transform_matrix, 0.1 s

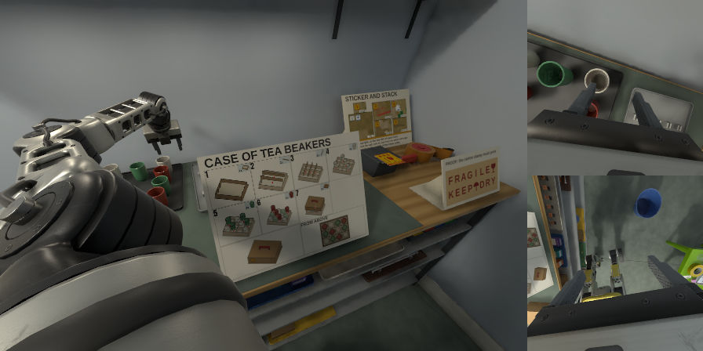R 358 -185 348, 0 0 -100, 0 -100 0, 110. L 210 809 117, 9 40 -91, 98 -22 0, 66. Base. Head 52 36. Camera 94 69 473, 49 63 -59, 79 -61 0
right matrix: 1.000 0.000 0.000 0.358 0.000 -1.000 0.000 -0.185 0.000 0.000 -1.000 0.348; gripper: 0.110
left matrix: 0.200 0.975 0.093 0.210 0.890 -0.220 0.399 0.809 0.410 0.003 -0.912 0.117; gripper: 0.066
base: 0.000 0.000 0.000
head: 0.909 0.636

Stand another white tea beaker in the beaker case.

left matrix: 0.147 0.987 0.064 0.180 0.904 -0.160 0.397 0.831 0.402 -0.001 -0.915 0.113
